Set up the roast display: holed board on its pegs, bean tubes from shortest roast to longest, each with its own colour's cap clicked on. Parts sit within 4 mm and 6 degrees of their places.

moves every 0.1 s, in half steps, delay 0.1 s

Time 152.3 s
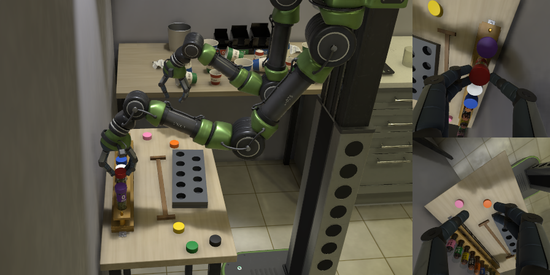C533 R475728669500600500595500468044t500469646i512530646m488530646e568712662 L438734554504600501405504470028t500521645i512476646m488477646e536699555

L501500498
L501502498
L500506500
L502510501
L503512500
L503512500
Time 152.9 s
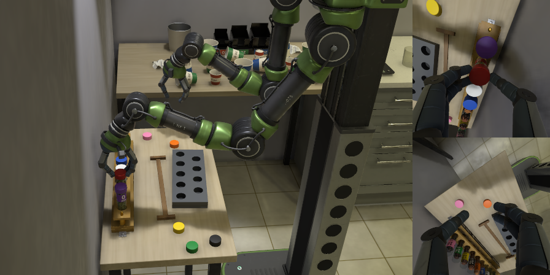C533 R474728669500600500595500468044t500469646i512530646m488530646e568712662 L438735554504600501405504470028t500521645i512476646m488477646e536699555

L503512500
L503512500
L503514500
L503512500
hold
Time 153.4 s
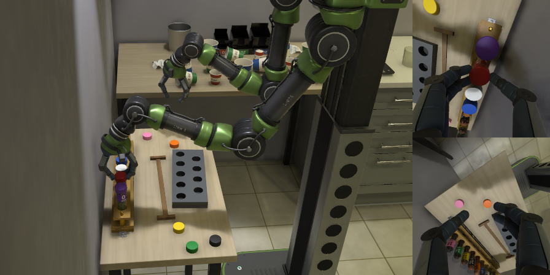C533 R474728669500600500595500468044t500469646i512530646m488530646e568712662 L438738554504600501405504470028t500521645i512476646m488477646e537700555

hold
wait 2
L501502498t500473488i500525491m500524490
L501508498t500463479i500533485m500533485
L501516498t500462478i500534485m500533484
L503522500
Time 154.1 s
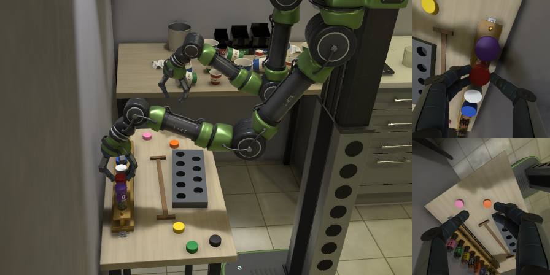C533 R475728669500600500595500468044t500469646i512530646m488530646e568712662 L438739554504600501405504470027t500521644i512476646m488478646e537700555

L503528500t500464479i500534485m500533484
L504534498
L504534498
Lt500463478i500533486m500532486
hold
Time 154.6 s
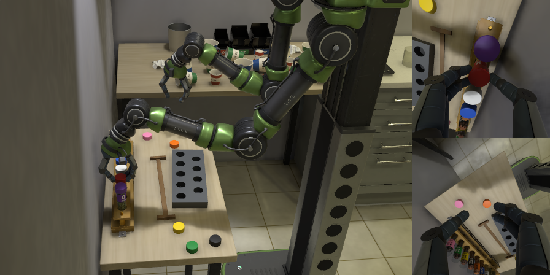C533 R475728669500600500595500468044t500469646i512530646m488530646e568712662 L438740554503600501405503470026t500520643i512476646m488478645e537700555

hold
L504512498t500480492i500518495m500518495
L504496498500500500500t500501500i500501500m500501500
L503494500t500502500i500499500m500499500
L503492500t500503501i500499500m500499500
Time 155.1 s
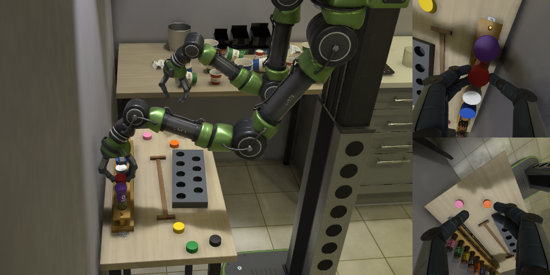C533 R475728669500600500595500468044t500469646i512530646m488530646e568712662 L437740554504600501405504470028t500520643i512474646m488476646e537700555

L504482501t500503501i500498500m500498500
L508468499t500503500i500498500m500498500
L519454493t500503500i500498500m500497500
L536450486502498501500i500499500
L564464473502494501500t500504501m500498500
